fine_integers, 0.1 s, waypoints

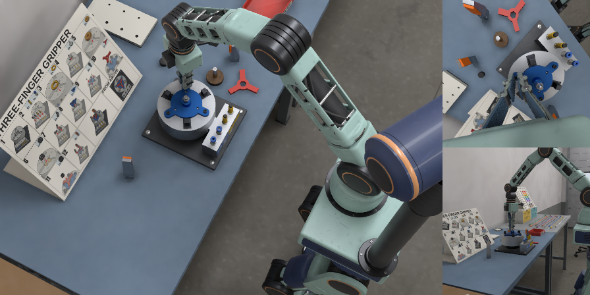R 549 -100 130, 0 0 -100, -86 51 0, 8. Base. Camera 49 682 1849, 17 -35 -92, -89 -47 1
54887,-10037,13050,15461,-27313,-53,786,0,0,0

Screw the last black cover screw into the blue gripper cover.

54944,-10028,13159,11645,-29147,-7,1490,-5,47,-1
